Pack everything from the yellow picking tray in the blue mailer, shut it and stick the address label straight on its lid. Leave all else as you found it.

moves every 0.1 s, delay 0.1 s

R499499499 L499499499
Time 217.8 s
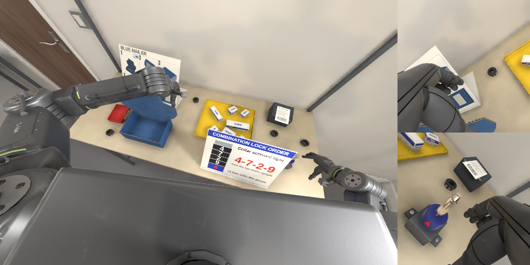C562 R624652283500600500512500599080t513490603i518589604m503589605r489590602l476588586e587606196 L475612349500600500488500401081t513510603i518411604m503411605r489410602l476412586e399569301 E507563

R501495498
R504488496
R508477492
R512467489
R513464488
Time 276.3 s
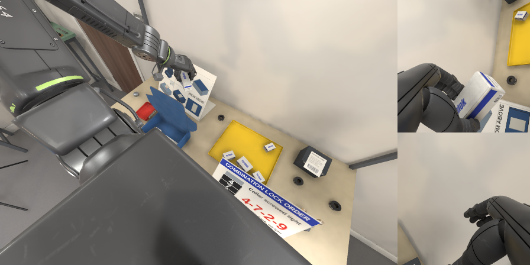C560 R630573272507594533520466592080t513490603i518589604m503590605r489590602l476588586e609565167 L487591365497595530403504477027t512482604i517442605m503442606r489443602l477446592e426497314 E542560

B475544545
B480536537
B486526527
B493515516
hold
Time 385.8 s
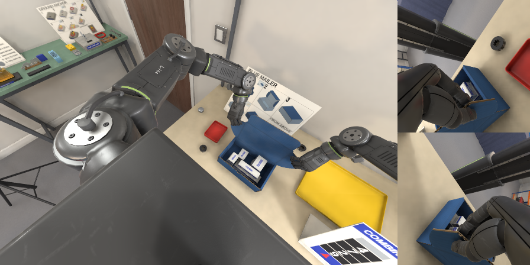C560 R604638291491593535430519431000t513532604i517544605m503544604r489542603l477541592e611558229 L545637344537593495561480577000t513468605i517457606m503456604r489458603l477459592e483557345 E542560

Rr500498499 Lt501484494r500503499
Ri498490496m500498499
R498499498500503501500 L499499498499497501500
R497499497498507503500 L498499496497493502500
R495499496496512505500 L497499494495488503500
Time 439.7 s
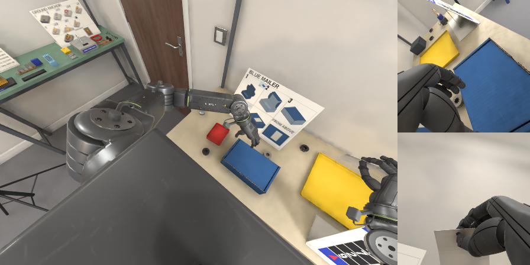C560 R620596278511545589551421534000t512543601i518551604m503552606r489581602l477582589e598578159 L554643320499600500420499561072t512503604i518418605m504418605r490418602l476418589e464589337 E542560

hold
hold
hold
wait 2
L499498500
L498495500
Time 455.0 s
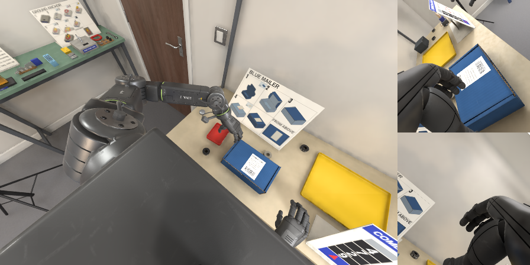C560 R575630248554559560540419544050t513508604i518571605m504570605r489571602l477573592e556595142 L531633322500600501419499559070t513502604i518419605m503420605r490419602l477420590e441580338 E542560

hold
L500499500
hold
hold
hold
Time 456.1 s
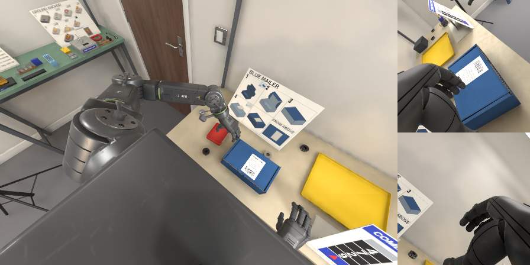C560 R575629247554559560540419543050t513508604i518571605m504570605r489571602l477573592e556595142 L531633323499600501419499559070t513502604i518419605m503420605r490419602l477420590e441580338 E542560

done
